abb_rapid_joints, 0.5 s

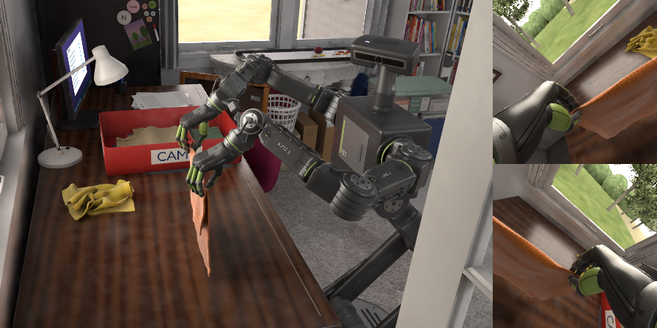R joints 113 32 -97 94 71 -75 66, 580 -107 290, 10 -1 -99, 99 0 10, 2, tips 16 42 122, 21 59 125, 4 59 124, -13 55 122, -28 56 109. L joints 97 35 -75 92 63 -81 50, 595 132 289, 11 -1 -99, -99 9 -11, 4, tips 17 -42 122, 21 -60 125, 4 -60 124, -13 -56 122, -28 -58 110. Torso joints 351. Base. Camera 849 1267 956, -27 -85 -45, -96 28 5
T_ROB_R: MoveAbsJ [113.0,31.7,-96.6,94.0,71.0,-75.0,65.9], vmax, fine, tool0;
T_ROB_R: g_MoveTo 2.0;
T_ROB_R: Set_thumb [16.2,41.8,121.8];
T_ROB_R: Set_index [20.7,59.1,125.0];
T_ROB_R: Set_middle [3.7,58.5,124.4];
T_ROB_R: Set_ring [-12.6,54.5,121.6];
T_ROB_R: Set_little [-27.8,56.5,109.0];
T_ROB_L: MoveAbsJ [97.0,35.0,-75.0,91.8,63.0,-81.1,50.4], vmax, fine, tool0;
T_ROB_L: g_MoveTo 3.7;
T_ROB_L: Set_thumb [16.8,-41.5,121.7];
T_ROB_L: Set_index [20.5,-59.9,124.8];
T_ROB_L: Set_middle [4.0,-60.5,124.5];
T_ROB_L: Set_ring [-12.6,-56.2,121.6];
T_ROB_L: Set_little [-28.0,-58.4,109.6];
Set_torso [350.8];
Set_base [0.0,0.0,0.0];

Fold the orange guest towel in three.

T_ROB_R: g_MoveTo 0.0;
T_ROB_R: Set_thumb [17.0,49.8,118.8];
T_ROB_R: Set_index [20.7,53.0,122.5];
T_ROB_R: Set_middle [3.9,56.2,123.4];
T_ROB_R: Set_little [-27.7,56.4,109.0];
T_ROB_L: g_MoveTo 0.0;
T_ROB_L: Set_thumb [16.7,-48.2,118.7];
T_ROB_L: Set_index [20.2,-53.2,122.7];
T_ROB_L: Set_middle [4.6,-58.5,123.3];
T_ROB_L: Set_ring [-12.6,-56.1,121.7];
Set_base [-0.1,0.0,0.0];
